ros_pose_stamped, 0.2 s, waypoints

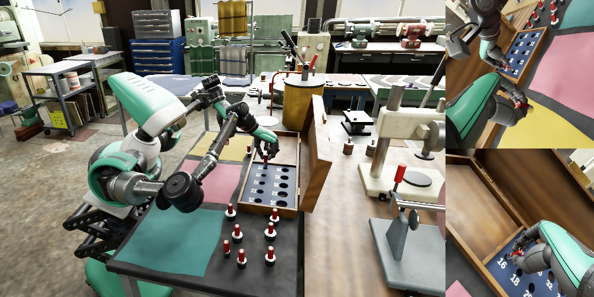R 635 -7 78, 2 0 -100, 96 26 2, 5, tips 14 36 124, 23 54 125, 6 58 125, -10 43 56, -22 42 51. L 471 92 111, -1 0 -100, -77 64 1, 5, tips 14 -34 124, 23 -52 125, 5 -57 125, -10 -43 56, -22 -42 51. Base. Camera 643 -932 606, -16 87 -47, 99 16 -3
right_pose: {position: {x: 0.6347, y: -0.0067, z: 0.0782}, orientation: {x: 0.606, y: 0.795, z: 0.006, w: 0.008}}
right_gripper: {position: 0.0052}
right_thumb: {thumb_x: 0.0143, thumb_y: 0.0355, thumb_z: 0.1239}
right_index: {index_x: 0.0232, index_y: 0.0537, index_z: 0.1247}
right_middle: {middle_x: 0.0056, middle_y: 0.0577, middle_z: 0.1252}
right_ring: {ring_x: -0.0099, ring_y: 0.0434, ring_z: 0.0557}
right_little: {little_x: -0.0217, little_y: 0.0418, little_z: 0.0509}
left_pose: {position: {x: 0.4708, y: 0.0915, z: 0.1113}, orientation: {x: 0.425, y: -0.905, z: -0.001, w: 0.004}}
left_gripper: {position: 0.0053}
left_thumb: {thumb_x: 0.0138, thumb_y: -0.0343, thumb_z: 0.1237}
left_index: {index_x: 0.0234, index_y: -0.0523, index_z: 0.1254}
left_middle: {middle_x: 0.0054, middle_y: -0.0571, middle_z: 0.1249}
left_ring: {ring_x: -0.0100, ring_y: -0.0432, ring_z: 0.0561}
left_little: {little_x: -0.0217, little_y: -0.0417, little_z: 0.0508}
base: {forward: 0.0000, left: 0.0000, turn_left: 0.000}

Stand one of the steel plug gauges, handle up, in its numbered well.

right_pose: {position: {x: 0.6352, y: -0.0056, z: 0.0747}, orientation: {x: 0.601, y: 0.799, z: 0.008, w: 0.005}}
right_gripper: {position: 0.0000}
right_thumb: {thumb_x: 0.0132, thumb_y: 0.0476, thumb_z: 0.1199}
right_index: {index_x: 0.0224, index_y: 0.0496, index_z: 0.1228}
right_middle: {middle_x: 0.0053, middle_y: 0.0495, middle_z: 0.1211}
right_ring: {ring_x: -0.0100, ring_y: 0.0436, ring_z: 0.0555}
right_little: {little_x: -0.0214, little_y: 0.0418, little_z: 0.0509}
left_pose: {position: {x: 0.4700, y: 0.0914, z: 0.1116}, orientation: {x: 0.422, y: -0.907, z: 0.000, w: 0.004}}
left_gripper: {position: 0.0000}
left_thumb: {thumb_x: 0.0148, thumb_y: -0.0473, thumb_z: 0.1197}
left_index: {index_x: 0.0218, index_y: -0.0468, index_z: 0.1237}
left_middle: {middle_x: 0.0053, middle_y: -0.0495, middle_z: 0.1213}
left_ring: {ring_x: -0.0101, ring_y: -0.0435, ring_z: 0.0559}
left_little: {little_x: -0.0209, little_y: -0.0409, little_z: 0.0516}
base: {forward: -0.0001, left: 0.0000, turn_left: 0.000}
